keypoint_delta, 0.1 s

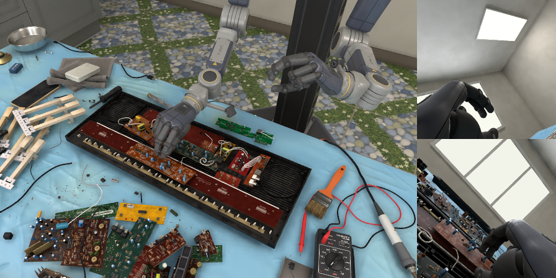R -117 651 576, -45 74 -50, -33 -65 -68, 23, tips 15 27 124, 24 64 125, 6 64 125, -10 41 63, -22 40 57. L 147 436 595, -94 32 -12, 32 95 4, 24, tips 15 -27 124, 24 -66 126, 6 -66 125, -10 -40 66, -22 -39 60. Camera 693, 0 72 69, 100 0 0

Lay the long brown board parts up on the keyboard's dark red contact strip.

R501499503499497496502503502t500502500i500500500m500500500r500500501l500500501 L500500500501504500498496500t500500500i500500500m500500500r500500500l500500500
